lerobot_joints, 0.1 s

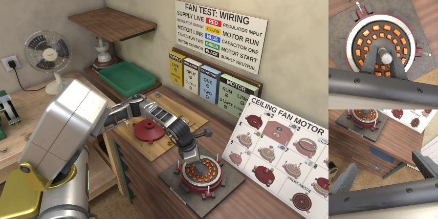R joints 102 114 -49 144 -52 69 -26, 269 -259 263, 66 46 -59, 74 -52 42, 110. L joints 87 29 -77 101 -109 89 56, 504 66 83, 37 -9 -93, -24 -97 0, 25. Torso joints 357. Base. Camera 268 -515 831, 15 78 -60, 97 -24 -7
{"right_j1.pos": 101.8, "right_j2.pos": 113.6, "right_j3.pos": -49.0, "right_j4.pos": 143.6, "right_j5.pos": -51.8, "right_j6.pos": 68.6, "right_j7.pos": -25.9, "right_grip.pos": 100, "left_j1.pos": 86.6, "left_j2.pos": 28.7, "left_j3.pos": -77.2, "left_j4.pos": 100.9, "left_j5.pos": -109.4, "left_j6.pos": 89.1, "left_j7.pos": 55.9, "left_grip.pos": 23, "t1.pos": 357.0, "forward.pos": 0.0, "left.pos": 0.0, "turn_left.pos": 0.0}

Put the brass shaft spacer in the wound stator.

{"right_j1.pos": 101.9, "right_j2.pos": 113.6, "right_j3.pos": -49.1, "right_j4.pos": 143.6, "right_j5.pos": -51.8, "right_j6.pos": 68.6, "right_j7.pos": -25.9, "right_grip.pos": 100, "left_j1.pos": 88.1, "left_j2.pos": 29.0, "left_j3.pos": -76.0, "left_j4.pos": 101.9, "left_j5.pos": -107.7, "left_j6.pos": 91.0, "left_j7.pos": 56.5, "left_grip.pos": 23, "t1.pos": 357.1, "forward.pos": 0.0, "left.pos": 0.0, "turn_left.pos": 0.0}
